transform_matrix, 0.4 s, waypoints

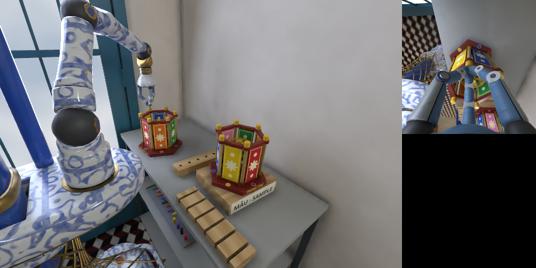R 401 347 223, 0 0 -100, 85 -53 0, 0, tips 0 -7 147, 6 4 147, -6 4 147. Base. Camera 53 -596 542, 52 72 -46, 81 -58 2
matrix: 0.533 0.846 -0.001 0.401 0.846 -0.533 0.002 0.347 0.001 -0.002 -1.000 0.223; gripper: 0.000; thumb: 0.000 -0.007 0.147; index: 0.006 0.004 0.147; middle: -0.006 0.004 0.147
base: 0.000 0.000 0.000

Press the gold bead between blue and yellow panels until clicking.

matrix: 0.641 0.767 0.001 0.375 0.767 -0.641 0.002 0.347 0.002 -0.001 -1.000 0.249; gripper: 0.040; thumb: 0.000 -0.028 0.146; index: 0.024 0.014 0.146; middle: -0.024 0.014 0.146
